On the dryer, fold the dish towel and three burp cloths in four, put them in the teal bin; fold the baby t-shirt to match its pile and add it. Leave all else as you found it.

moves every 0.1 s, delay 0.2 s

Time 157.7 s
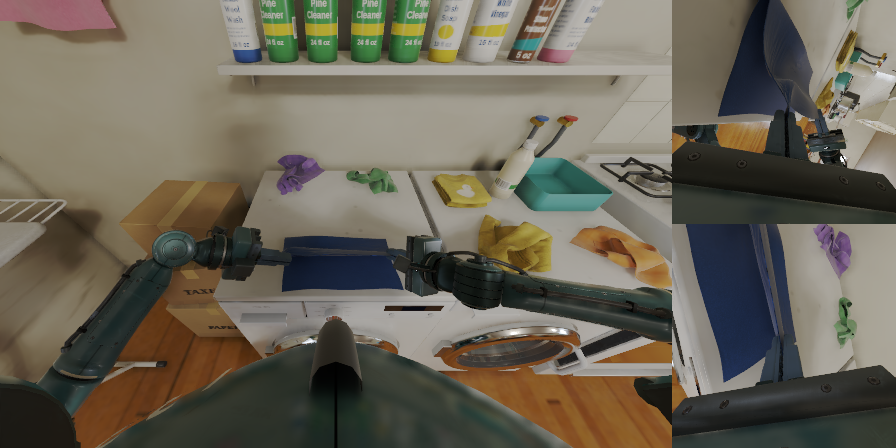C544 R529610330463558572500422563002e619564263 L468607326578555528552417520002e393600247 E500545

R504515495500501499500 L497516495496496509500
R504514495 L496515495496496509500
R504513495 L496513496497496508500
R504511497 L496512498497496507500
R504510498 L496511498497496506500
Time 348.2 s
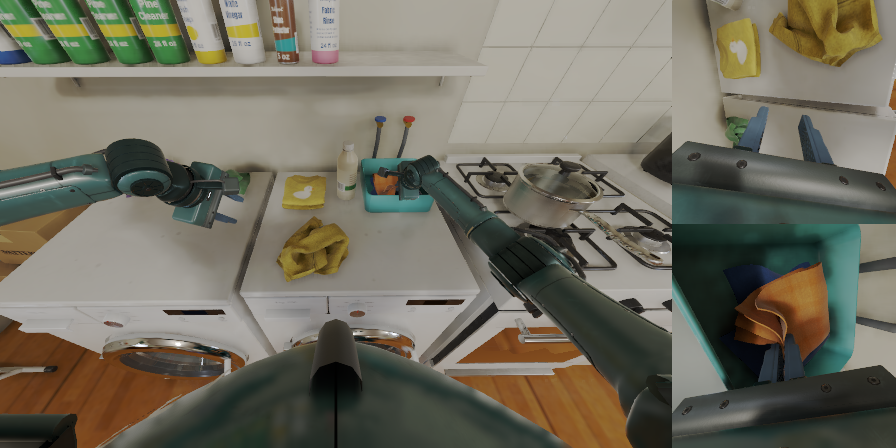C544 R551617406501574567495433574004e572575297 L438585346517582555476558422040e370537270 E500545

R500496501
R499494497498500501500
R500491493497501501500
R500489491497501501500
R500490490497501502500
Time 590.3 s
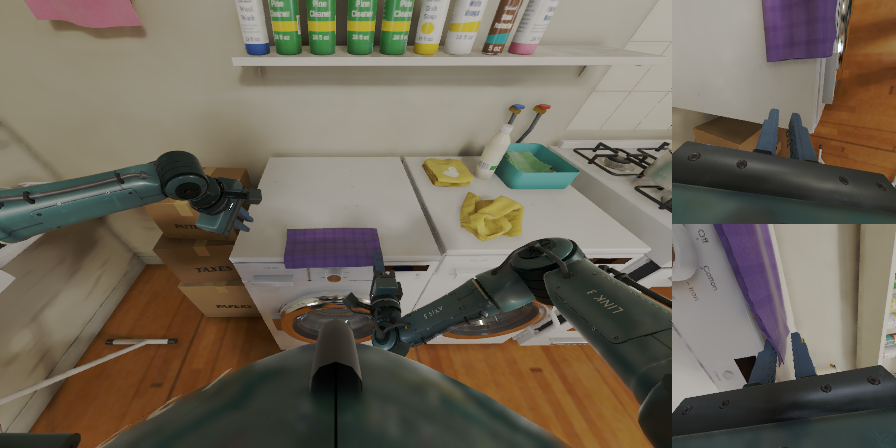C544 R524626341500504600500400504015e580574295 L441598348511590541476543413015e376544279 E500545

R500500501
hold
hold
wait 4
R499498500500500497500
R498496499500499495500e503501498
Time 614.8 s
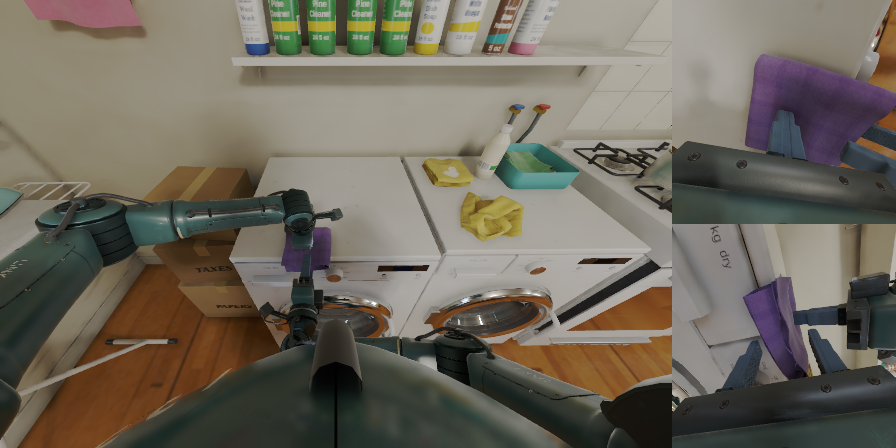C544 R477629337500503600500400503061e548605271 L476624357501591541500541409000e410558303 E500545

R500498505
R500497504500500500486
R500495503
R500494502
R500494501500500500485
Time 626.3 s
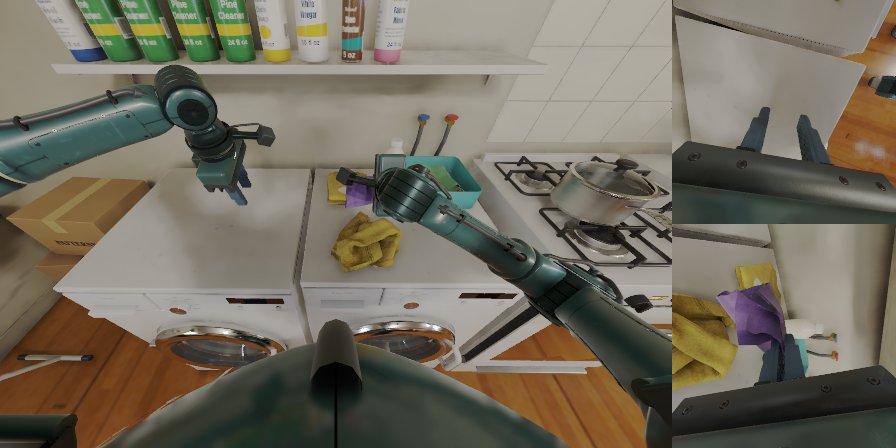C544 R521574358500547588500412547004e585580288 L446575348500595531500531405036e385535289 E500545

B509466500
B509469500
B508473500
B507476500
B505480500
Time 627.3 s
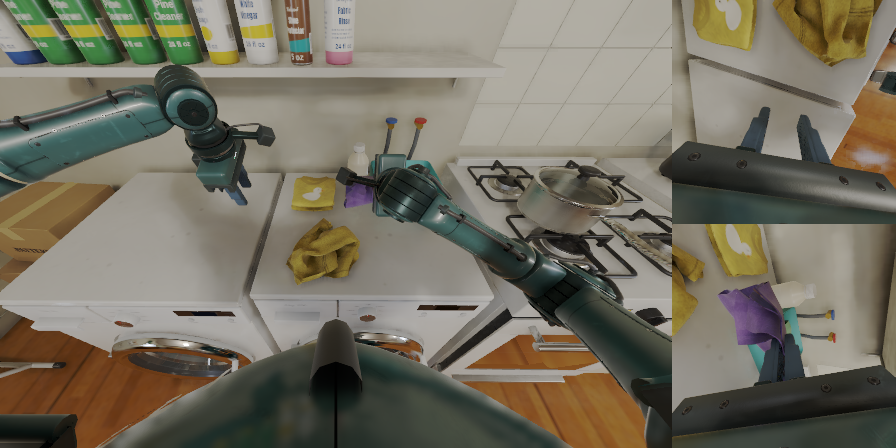C544 R521574358500547588500412547004e585580288 L446575348500595531500531405036e385534289 E500545

hold
hold
hold
hold
hold
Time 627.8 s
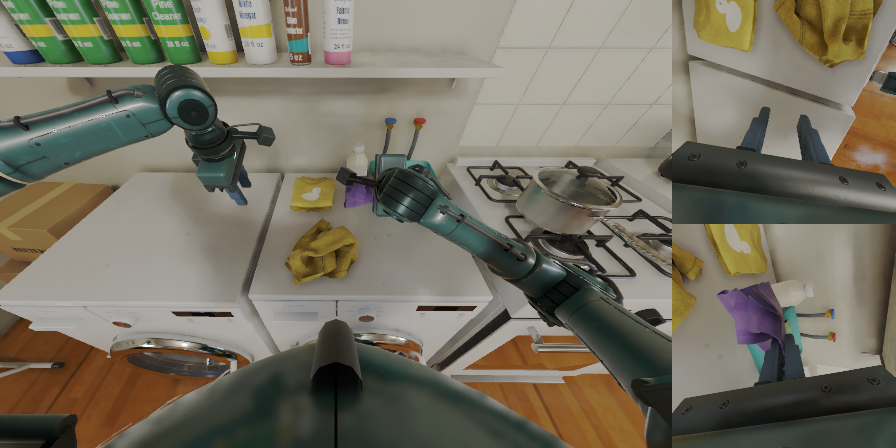C544 R521574358501547588500412547004e585580288 L446575348500595531500531405036e385534289 E500545

R503500503
R507499506
R510499509500501500500
R510499511
R511499512500501500500
R513499513501501500500
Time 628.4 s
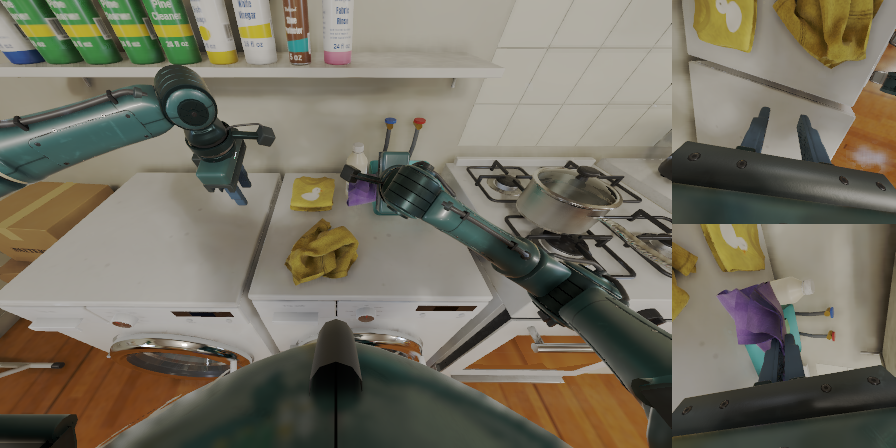C544 R523574360501547588500412547004e587580288 L446575348500595531500531405036e385535289 E500545

R516499514
R516499515501501500500
R517498517
R518498518500501500500
R519498518500502500500
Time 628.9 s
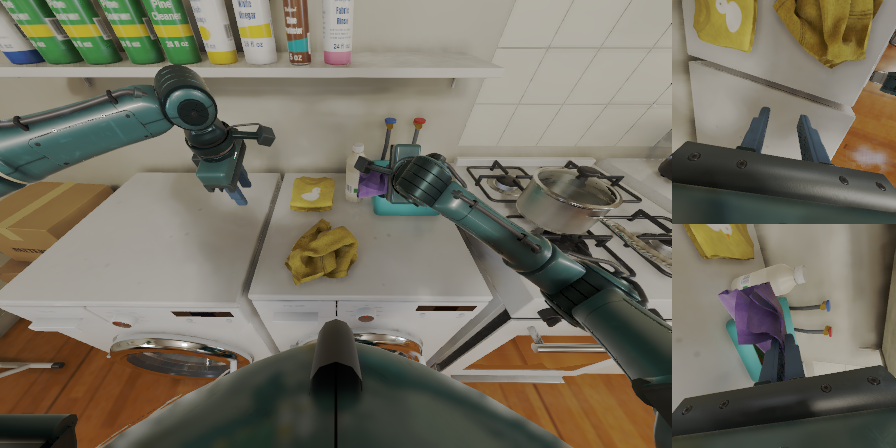C544 R530574367503546589501411546004e590578287 L446575348500595531500531405036e385535289 E500545

R519499519501502500500
R520498520
R521497520501501501500
R521497521501502501500
R520499522501502500500
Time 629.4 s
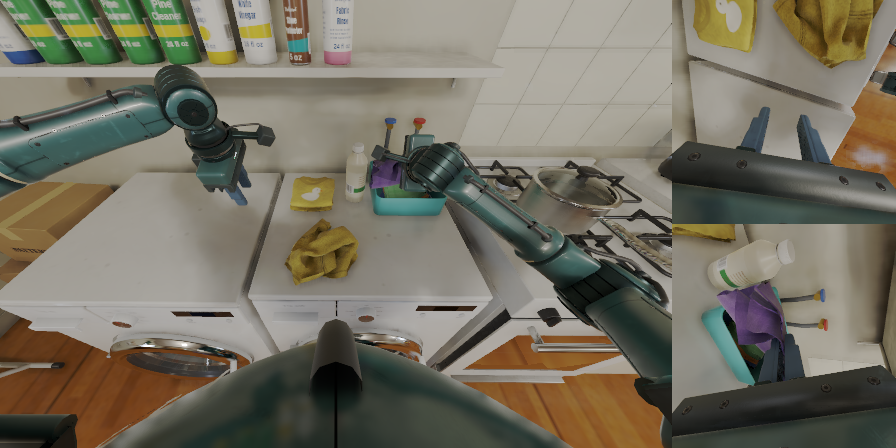C544 R539573376505545589502411545004e594575286 L446575348500595531500531405036e385535289 E500545

R514499525501502500500
R509500528501502500500
R505500530502502500500
R505500530502502500500
R505500529502502500500
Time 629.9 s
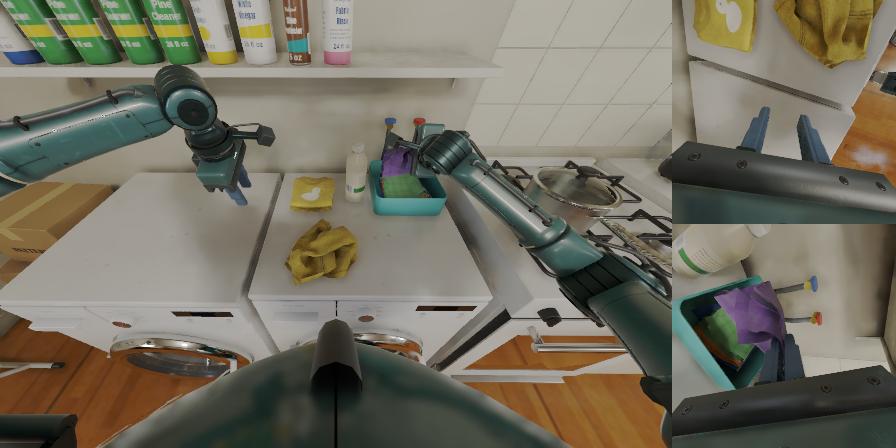C544 R549572390508543590504410543004e593573288 L446575348500595531500531405036e385534289 E500545

R505500529502502500500
R504500528502502500500
R505500528502502500500
R505502527502502500500
R504504525502502500500
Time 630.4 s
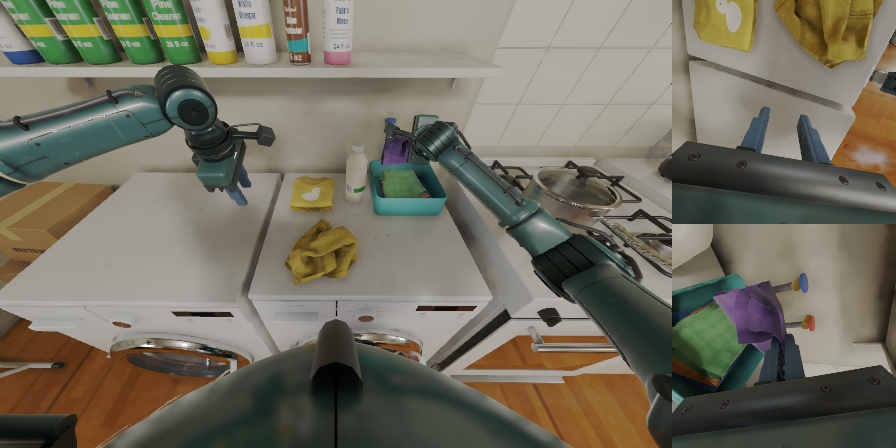C544 R552573406511540591505408540004e585570294 L446575348500595531500531405036e385534289 E500545

R502508522502503500500
R501513519501503500500
R501515518501503500500
R502515516501503500500
R501516511500502500500
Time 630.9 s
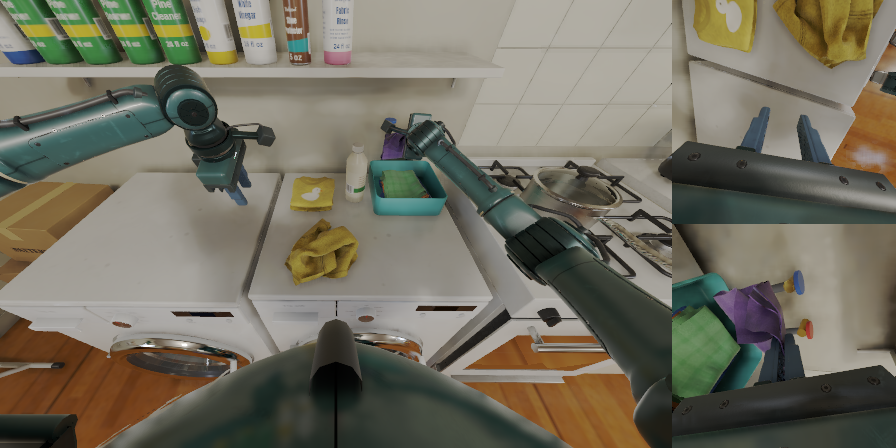C544 R554576418515537592506407537004e576567300 L446575348500595531500531405036e385534289 E500545

R501516506499501500500
R500515504498501501500
R500515503
R500512502
R501511501499500500500
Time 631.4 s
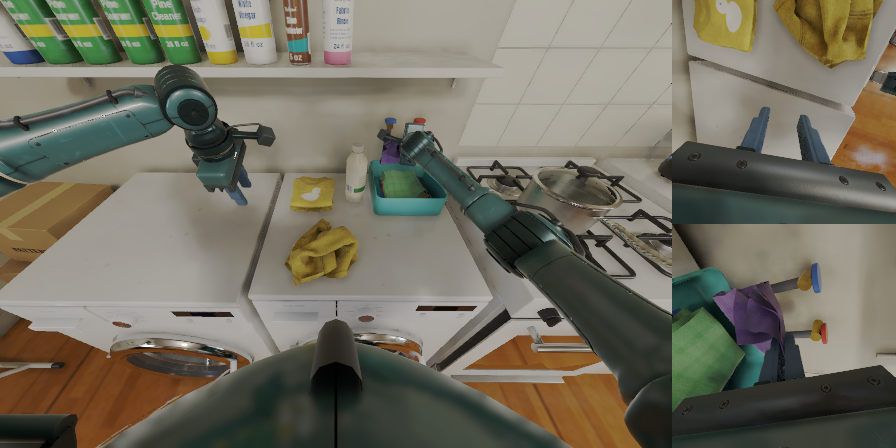C544 R555585424518538591507407537004e568566302 L446575348500595531500531405036e385534289 E500545

R500506500
hold
hold
hold
hold
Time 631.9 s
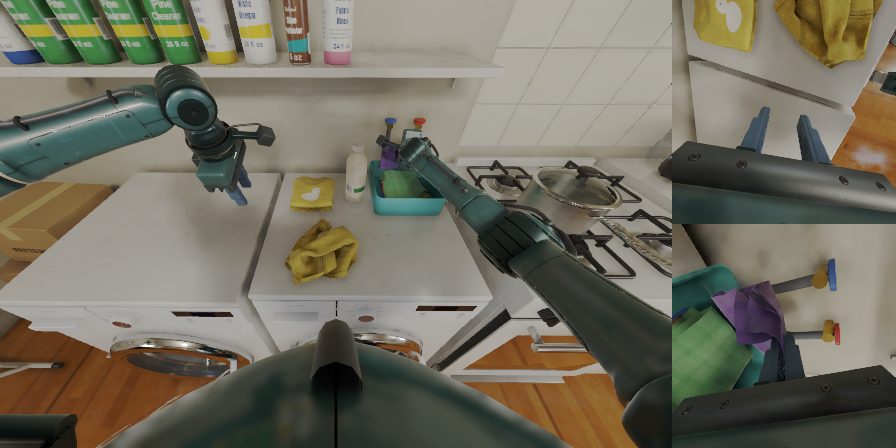C544 R555589424518539590507408538004e566567302 L446575348500595531500531405036e385535289 E500545

hold
hold
hold
hold
hold
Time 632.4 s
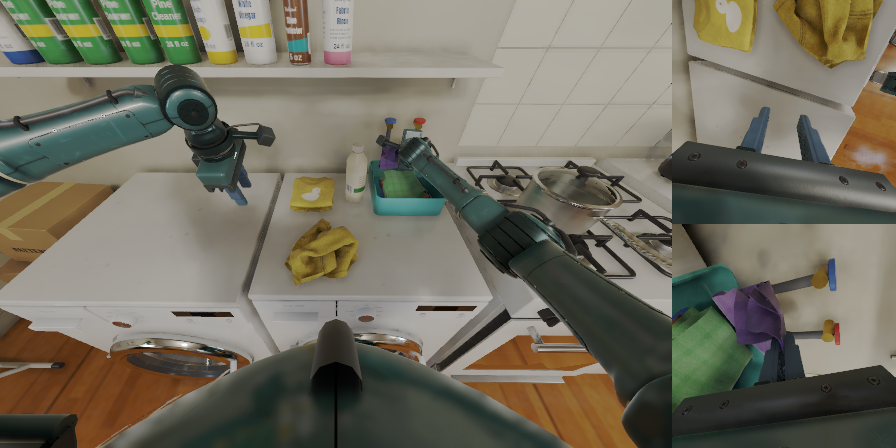C544 R555589424518539590507408538004e566567302 L446575348500595531500531405036e385535289 E500545

hold
hold
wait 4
R500502499498500501500
R501504497
R501505496497500501500
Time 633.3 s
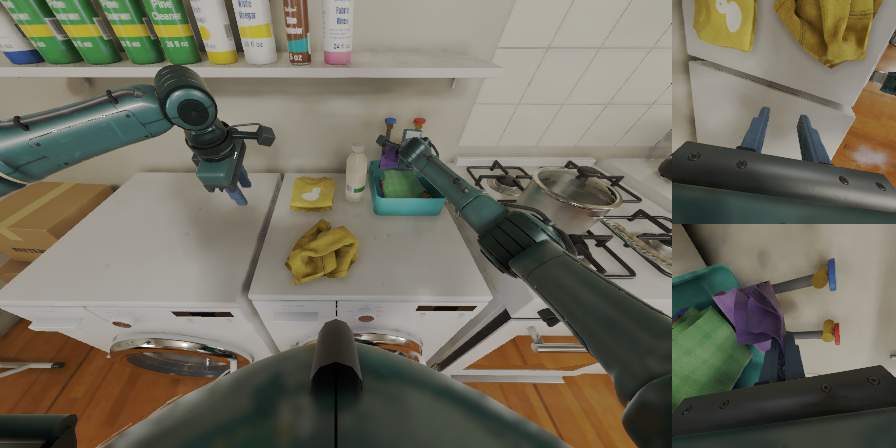C544 R555589424518539590507408538004e566567302 L446575348500595531500531405036e385535289 E500545

R501506496
R500506497497500500500
R500507497497500500500
R500506496497500501500
R501506496
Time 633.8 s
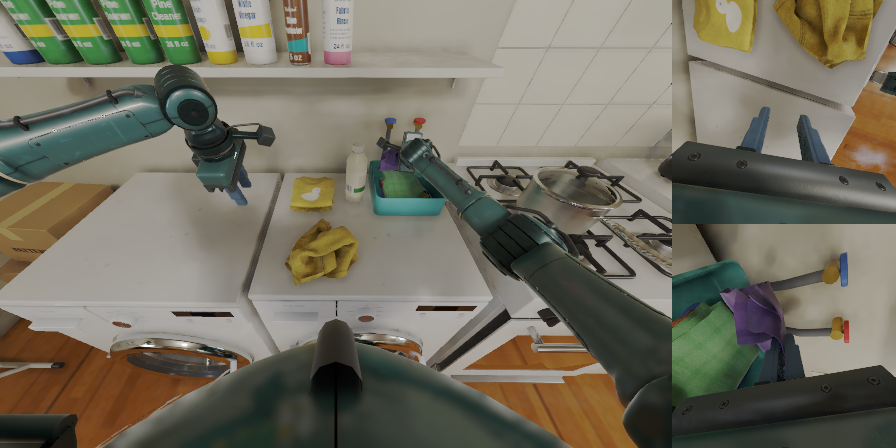C544 R555592422518544588508410543004e567567302 L446575348500595531500531405036e385535289 E500545

R501505497498500501500
R501506497497500501500
R500505496497500500500
R500505496497500500500
R500504496497500501500
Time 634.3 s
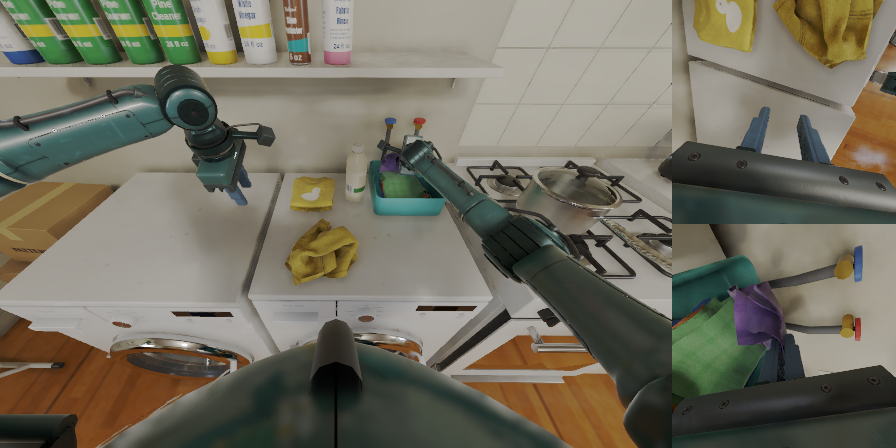C544 R555595420517548586510412547004e568568301 L446575348500595531500531405036e385535289 E500545

R500504495
R500505495498500500500
R500505495497500500500
R500505495
R501505495498500501500
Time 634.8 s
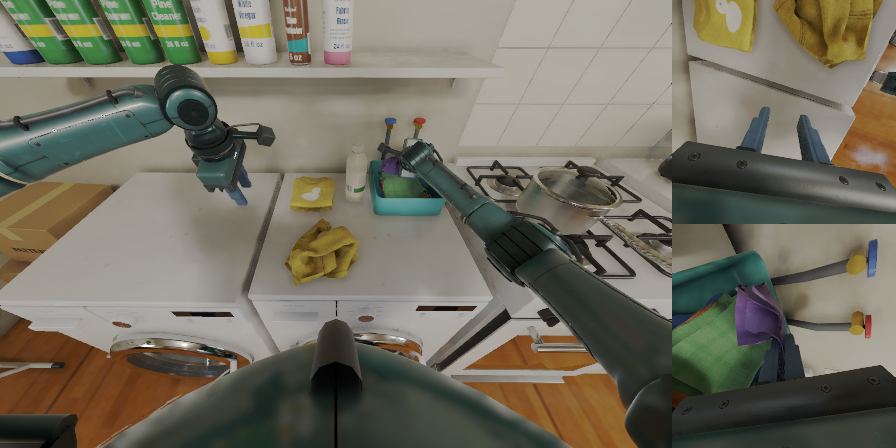C544 R555597418517551584510414550004e570570300 L446575348500595531500531405036e385535289 E500545

R501504495497500501500
R500503496497500501500
R499504496
R500505495498500500500
R500504495497500500500
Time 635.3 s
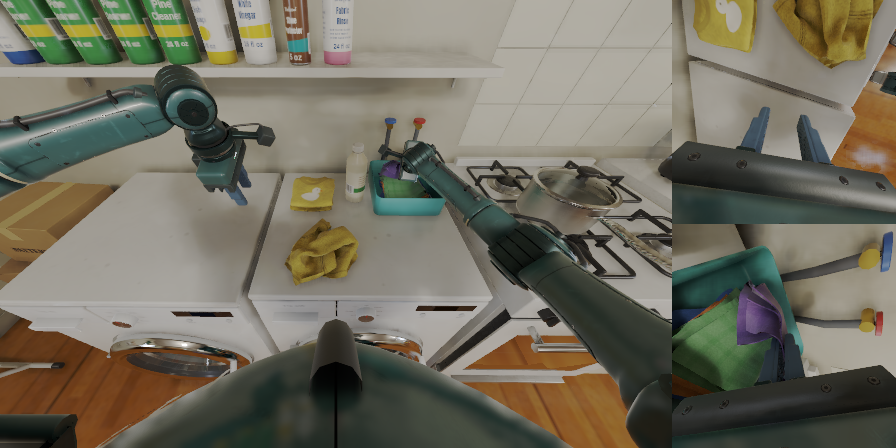C544 R555599416516555582511416554004e571571300 L446575348500595531500531405036e385535289 E500545

R500504495497500501500
R500505495497500501500
R501505495
R500504495498500500500
R500504495497499500500
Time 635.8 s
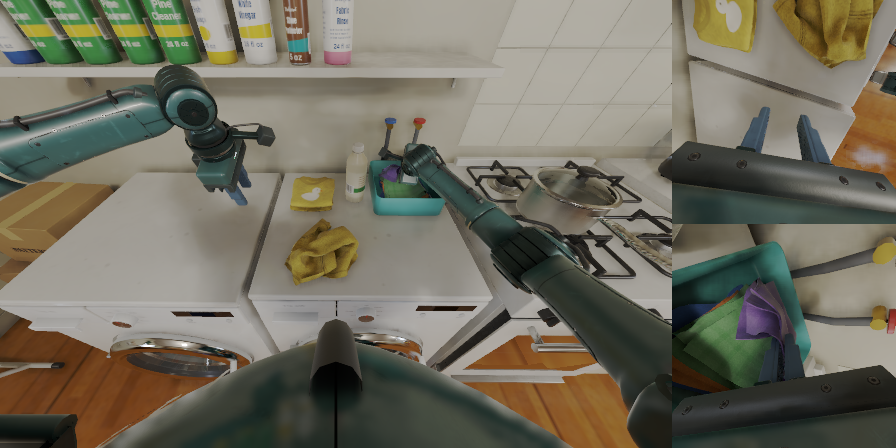C544 R555601413516558580511419557004e573572299 L446575348500595531500531405036e385535289 E500545

R500504495497499501500
R500504495497499501500
R500504495497499500500
R500504495497498500500
R500505495497498500500
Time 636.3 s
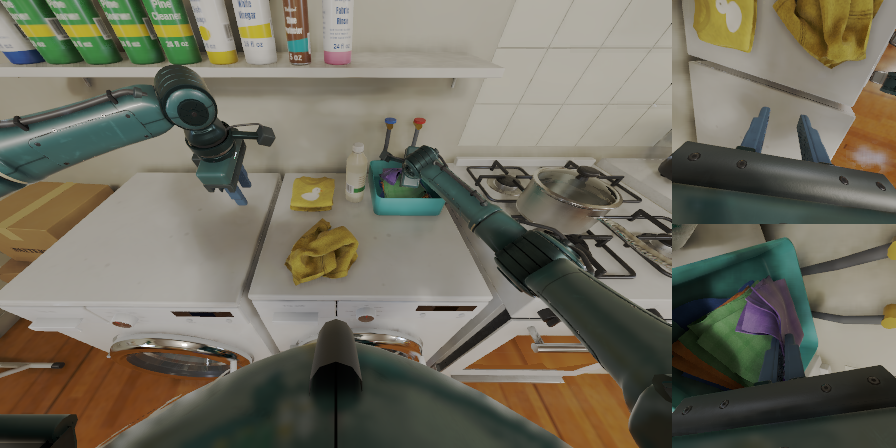C544 R555604410514562577511422561004e574573298 L446575348500595531500531405036e385535289 E500545

R501504495497498501500
R500504495497497501500
R500504495497497501500
R500504495497498500500
R501504495497498500500
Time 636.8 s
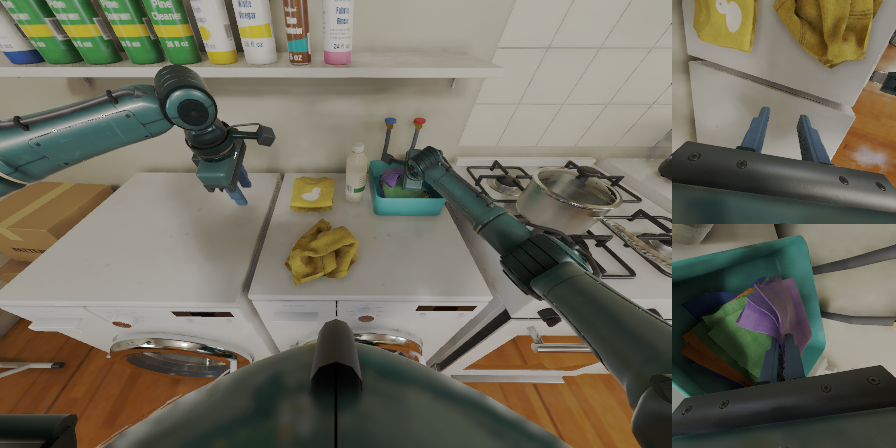C544 R555606408510566574509425565004e576573297 L446575348500595531500531405036e385535289 E500545

R501504495497498500500
R501504495498497500500
R500504495498496500500
R500504495497496501500
R500504495497496501500
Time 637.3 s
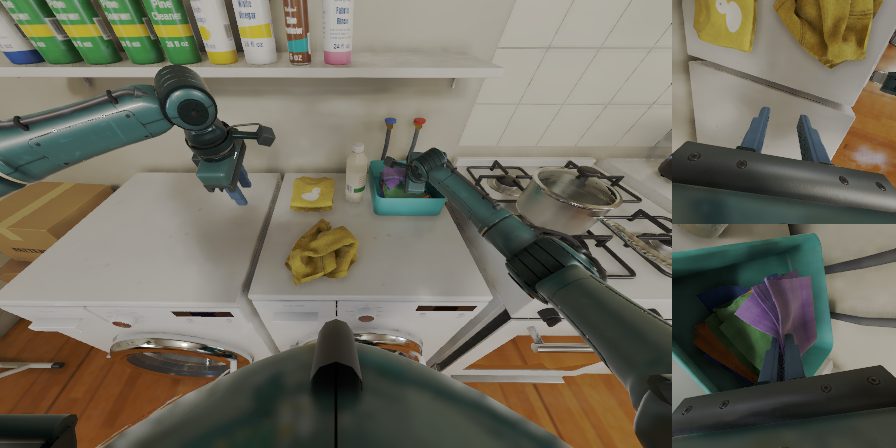C544 R556608405507569572506428569004e578574295 L446575348500595531500531405036e385535289 E500545

R501504495498496500500
R501504496498495500500
R500504496498496500500
R500503497498497500500
R500502498498498500500e503497500
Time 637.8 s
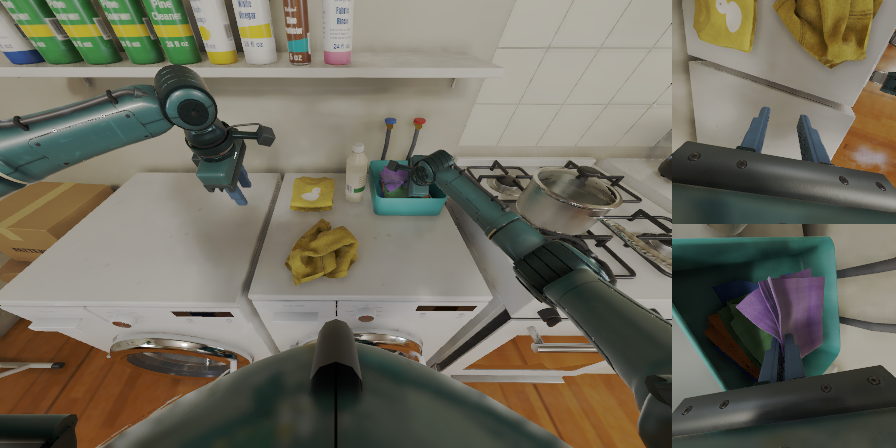C544 R556610403501572569501431572004e581574294 L446575348500595531500531405036e385535289 E500545

R501501499e503496501
hold
hold
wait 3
R500502499
R500504498500499499500
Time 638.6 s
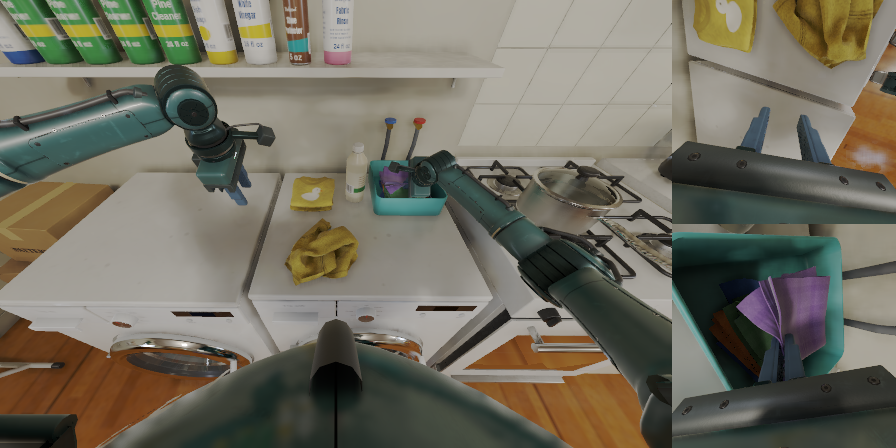C544 R556611402499573568500432573004e582574294 L446575348500595531500531405036e385535289 E500545

R500505497
R500505497
R500505498
hold
hold
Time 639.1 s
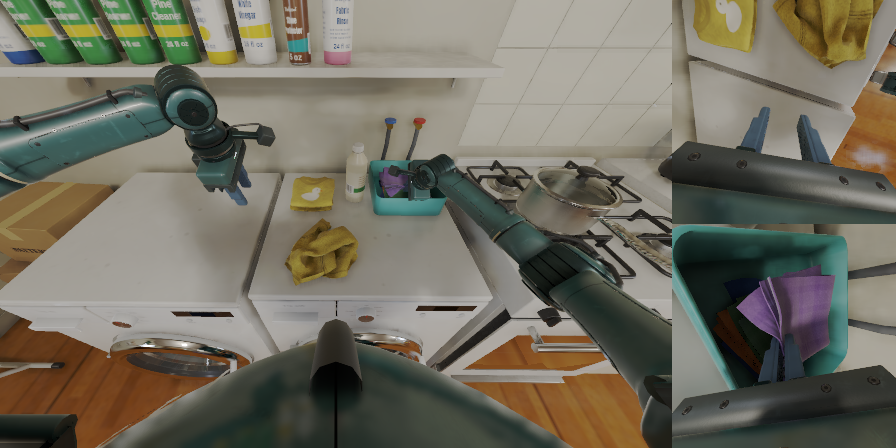C544 R556613401499573568499432573004e583575293 L446575348500595531500531405036e385535289 E500545

hold
R500497500500500500515
R501496500
R501497500
hold
hold
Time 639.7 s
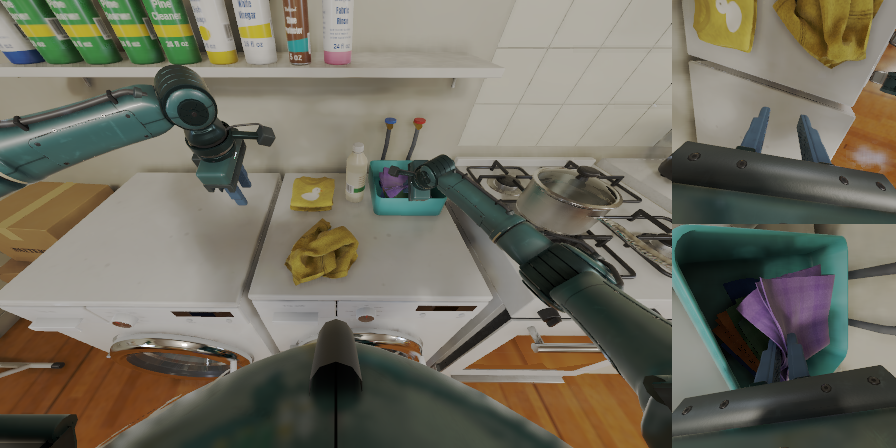C544 R556613401499573568499432573015e583575293 L446575348500595531500531405036e385535289 E500545

hold
R500497497
R500494494498500500500
R500491492497501500500
R499489491497501500500
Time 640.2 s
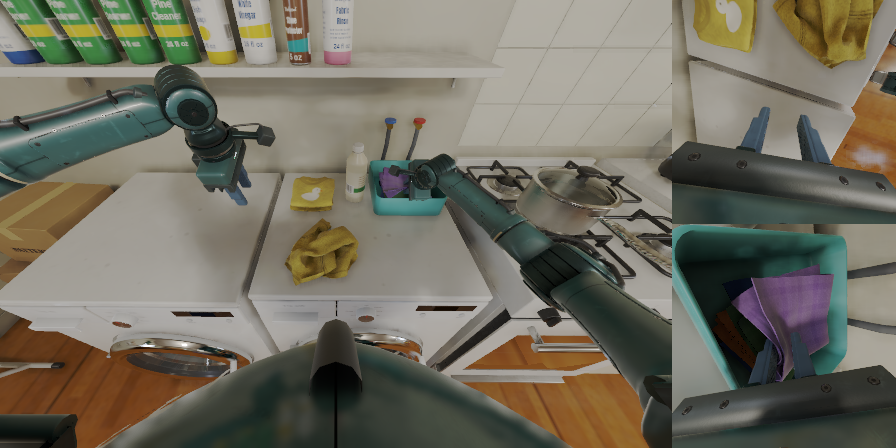C544 R556613400499573568499432573019e584575293 L446575348500595531500531405036e385535289 E500545

R499487490496500500500
R500485490496500500503
R500482491497501500500
R500481493498502500503
R499479494
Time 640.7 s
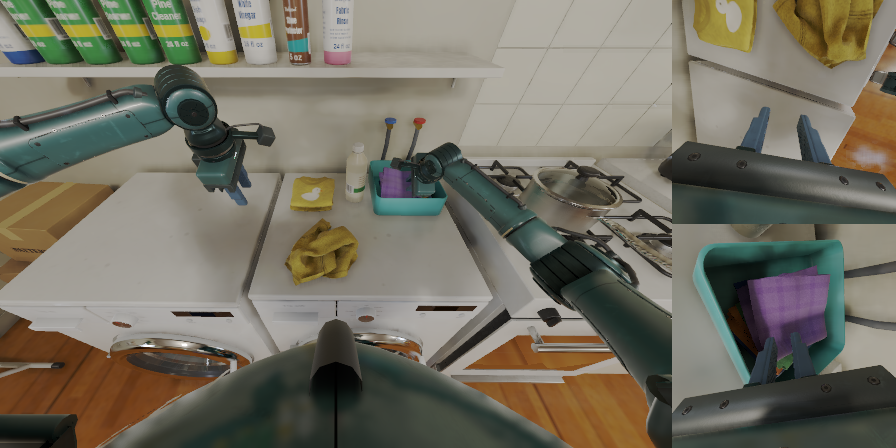C544 R556607396500577564499436577019e587573292 L446575348500595531500531405036e385535289 E500545

R499478493499502500503
R497480489
R495481486500501500503
R494483485501500500500
R494484485501500500503
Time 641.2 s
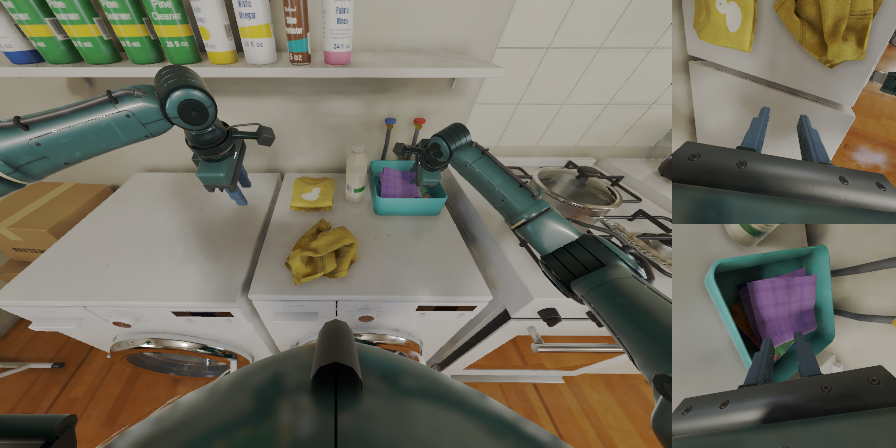C544 R555595391502579562502438579027e589569293 L446575348500595531500531405036e385535289 E500545

R494486485501500500500
R494486486
R495487488501499500500
R496489489501500500503
R497491491
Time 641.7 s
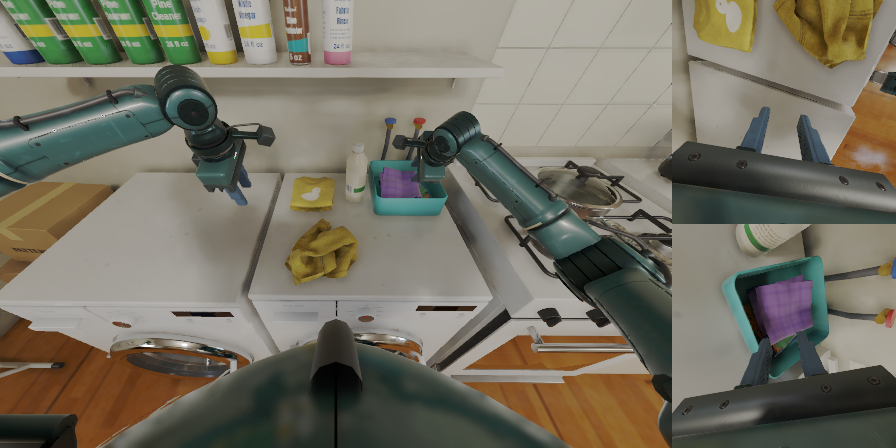C544 R552587384502577563502437577033e592569291 L446575348500595531500531405036e385535289 E500545

R497493493500500500500
hold
R499499499
hold
hold
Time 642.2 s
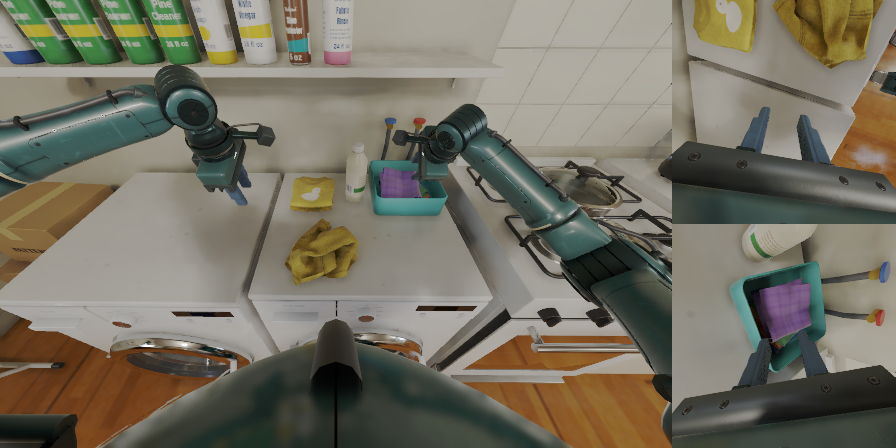C544 R550582379502577564502436577036e594568290 L446575348500595531500531405036e385535289 E500545

R498500497 L501502501500503500500
R496500494 L502503503501505499500
R495501491499500500500 L503505504501507498500
R494501489498500500500 L503505505502509498500
R493502488498500500500 L503506505502511498500
R492502487498500500500 L504507506502512498500
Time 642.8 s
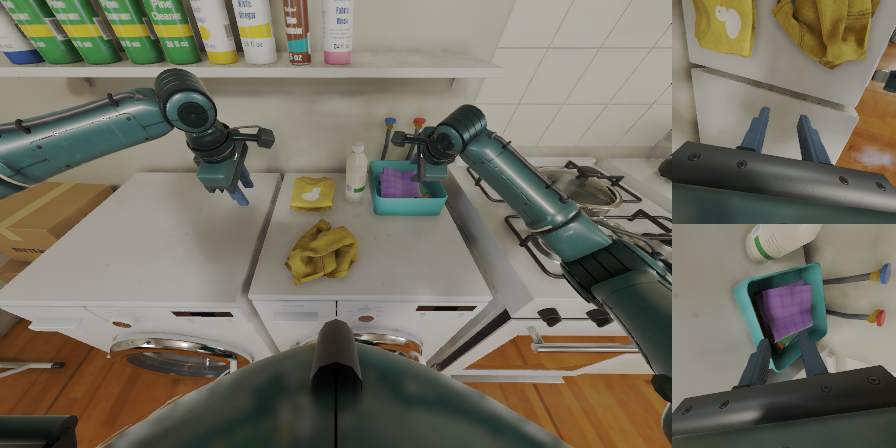C544 R549582377502577564502436577036e594569290 L447576349503595532494532405036e384535289 E500545

R491502485498500500500 L505507507502513498500
R490502484498499500500 L505508507502514497500
R490502483497499500500 L505508507502514497500
R490502482497500500500 L506509507503515497500
R489502482497500500500 L506509508503516497500
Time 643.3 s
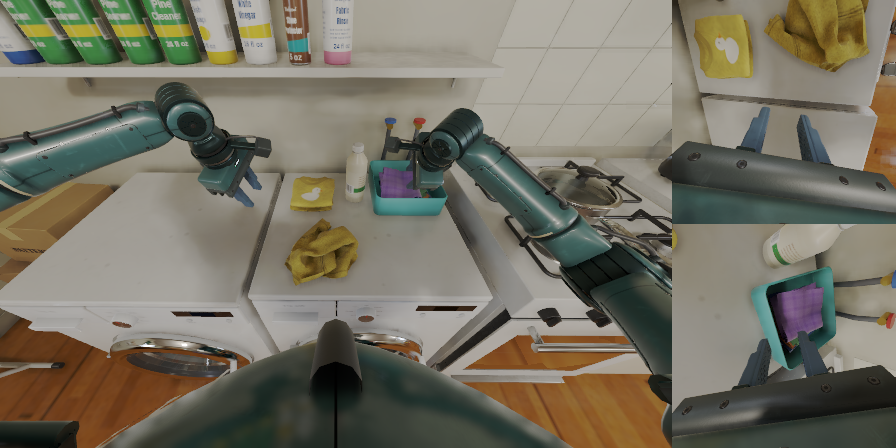C544 R544583370501579561502439579036e594570289 L449579352514593533474536410036e383539288 E500545

R488502481497500500500 L506510508503517497500
R487502480497500500500 L506510508503518497500
R488502479497500500500 L506510508503518496500
R488502479497500500500 L506510508503518496500
R488503480497500500500 L507511508503518497500
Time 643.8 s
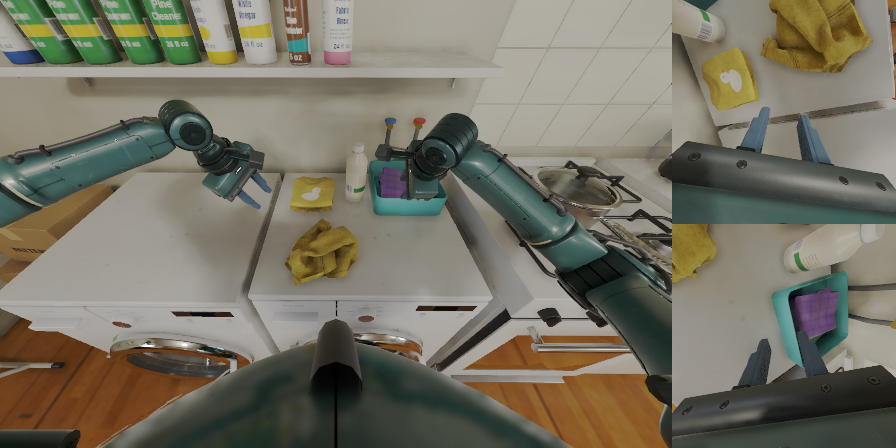C544 R538584360501582557502443582036e593571289 L452585356528591531451542423036e383543287 E500545

R487504480497499500500 L508511508503518497500e505507504
R486505480497499500500 L508513508503518496500e507507506
R485508479497500500500 L508516508503518496500
R484511480497500500500 L509519508503518497500
R484512481497500500500e494502502 L510519508503518497500
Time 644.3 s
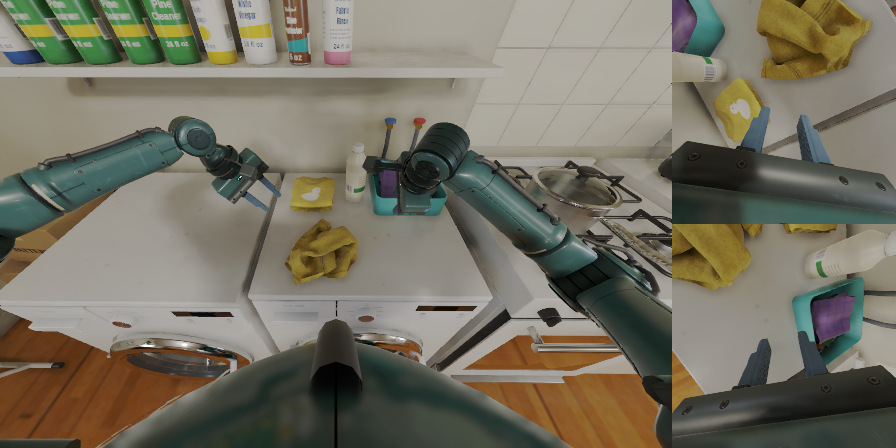C544 R531585349501585553502447585036e590573289 L456590360543587524432549445036e385547289 E500545

R485512481497500500500e498496504 L509519507503518497500
R486511482497500500500e499493505 L508519507503517497500
R486511482497500500500e498493505 L508518507503516497500
R486509483497500500500e498492506 L508516506503515497500
R487509484497500500500e498492506 L507515506503514497500
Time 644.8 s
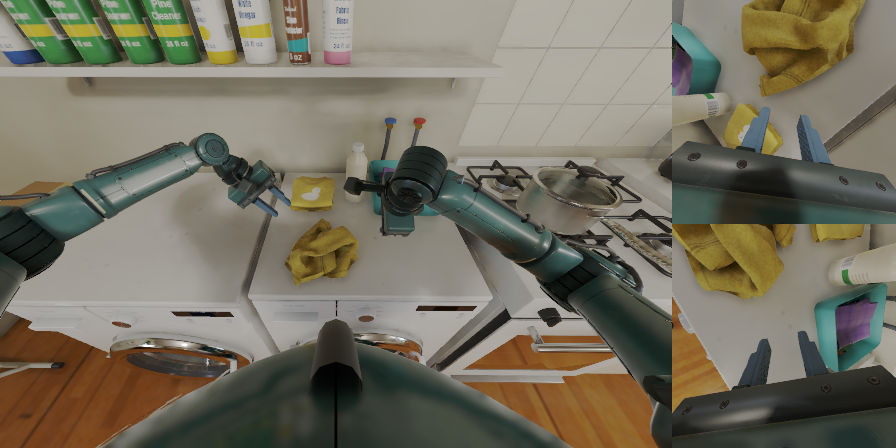C544 R523591339501587549502451587036e588574291 L460601364554583512421555472036e392554293 E500545

R488509485497500500500e498491506 L507515505502513498500
R489508486497500500500e497491506 L506513505502512498500
R491507488e497493505 L505512505502511498500
R491506489498500500500e497496504 L504511505502510498500
R492505491e496496504 L504509504502508499500
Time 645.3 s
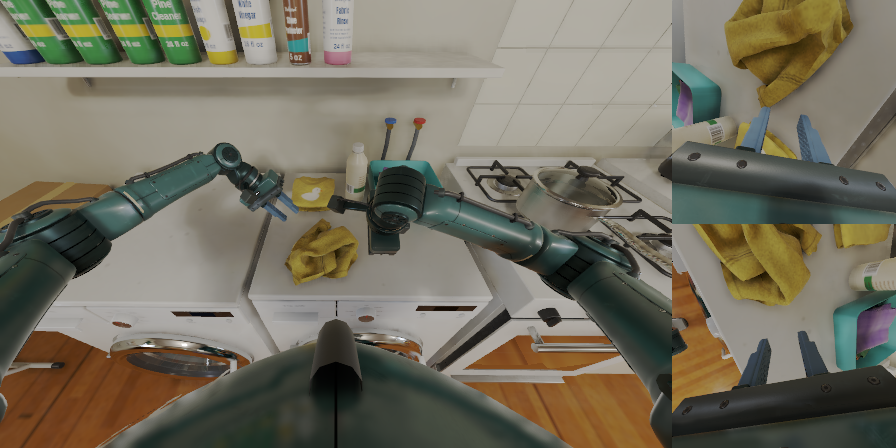C544 R516596330501589545502455589036e587569294 L464609367560580501420560495036e401559298 E500545

R494505493e498496503 L503507503501507499500
R497503496499500500500 L501505502
hold
L500500500
R500500500
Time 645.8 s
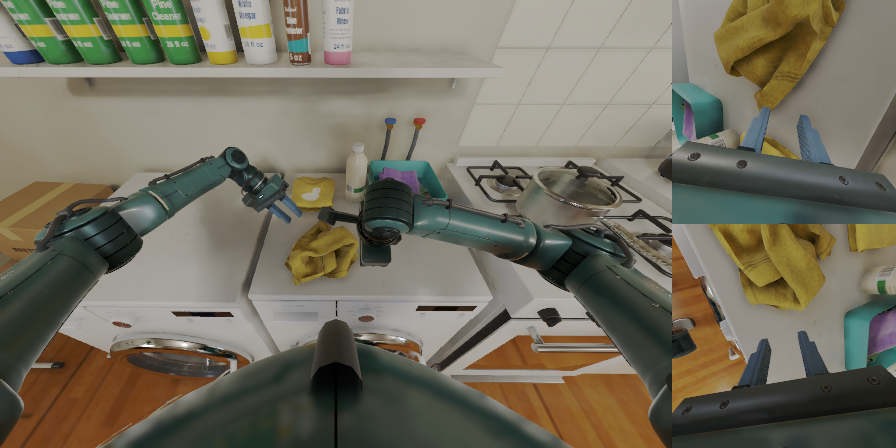C544 R513598326501590543502457590036e585567296 L466613369561579494422562507036e409561301 E500545

hold
hold
L503501500501500503500
L507502499501500506500
L511504499501500509500
L513504499501500511500
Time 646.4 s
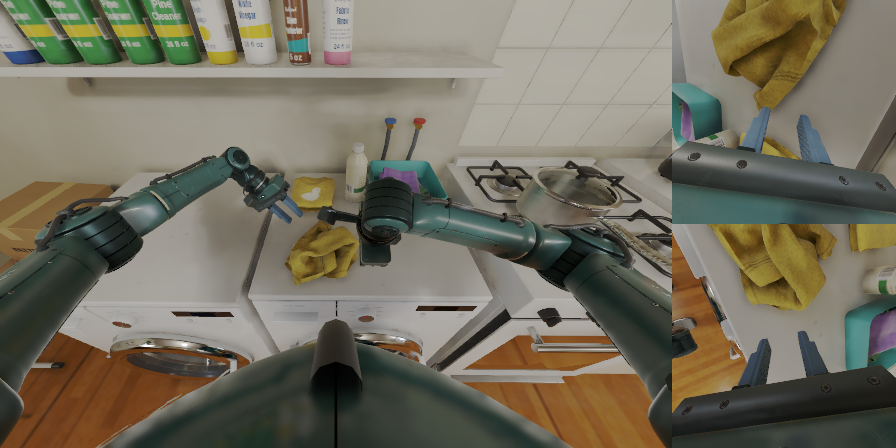C544 R513598326501591542502457590036e585567296 L467614369559580495420559507036e409561301 E500545

L515504499501500513500
L515505500501500513500
L513510500501500509500
L510515500501500505500
L508517499
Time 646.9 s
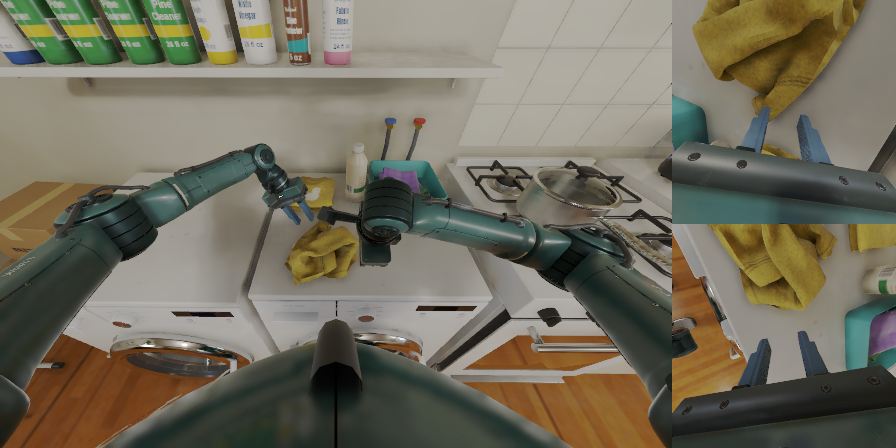C544 R513598326501591542502457590036e585567296 L474616369541591496409542508036e415558304 E500545

L507514499500500501500
L503508500
hold
hold
hold
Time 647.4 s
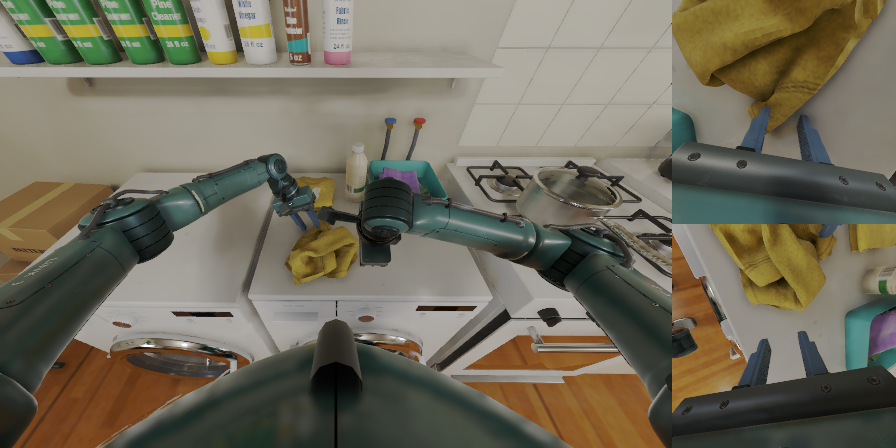C544 R513598326501591542502457590036e585567296 L477623368538592497408538509036e420560305 E500545

L500500500
L501501500
L502503500
L503503500500500499500
L502503500
L502503500
L501504500500500500495
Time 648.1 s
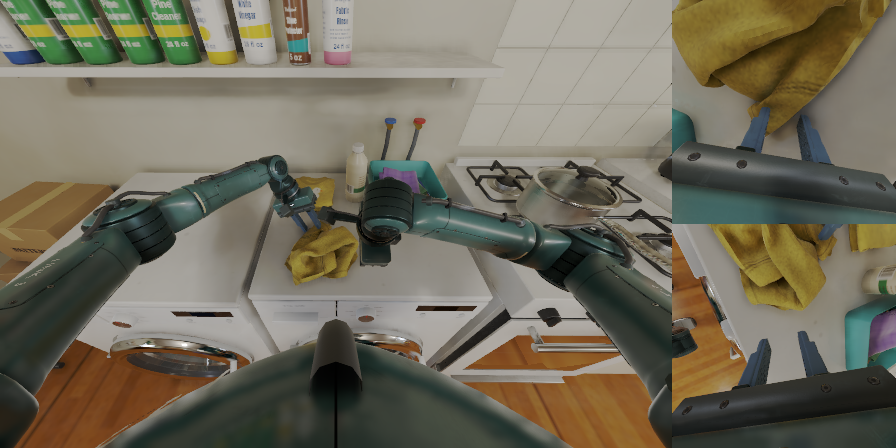C544 R513598326501591542502457590036e585567296 L478623368539592497408539508036e421561305 E500545

hold
L502503500
L502502500
L502502500500500499496
hold
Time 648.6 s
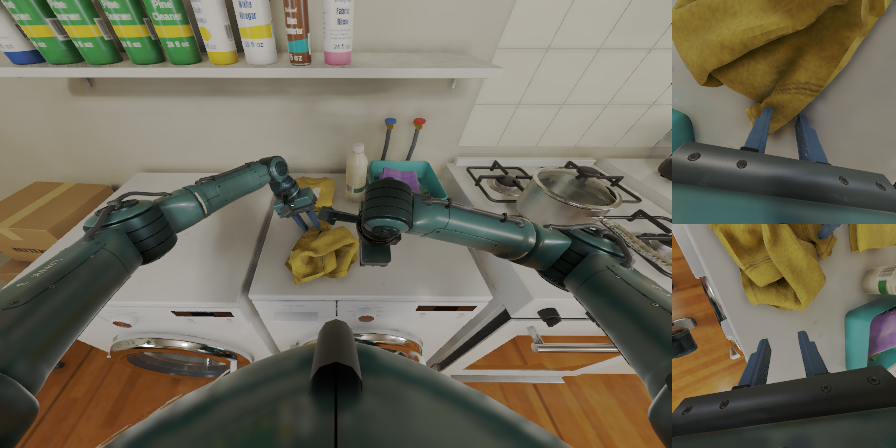C544 R513598326501590543502457590036e585567296 L478624369539592497408539508031e421561305 E500545

L501502500500500500493
hold
hold
hold
L501502500500500499497
hold
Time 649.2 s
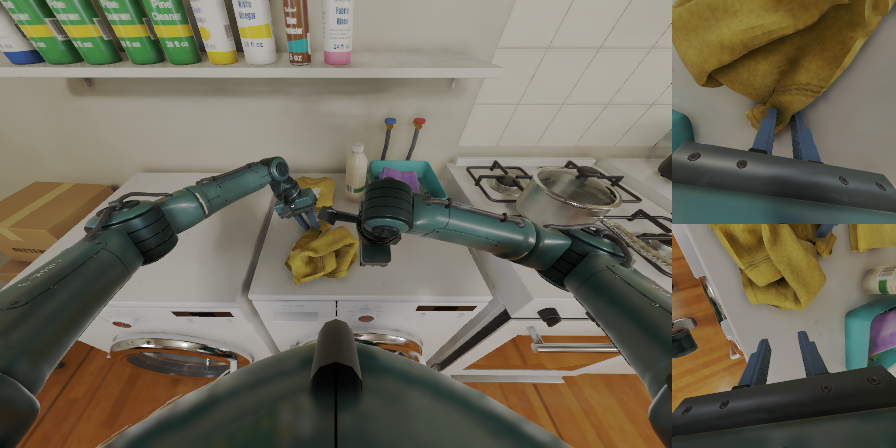C544 R513598326501591543502457590036e585567296 L478624368539592497408539508020e421561305 E500545

hold
hold
L500502500500501500495
hold
hold
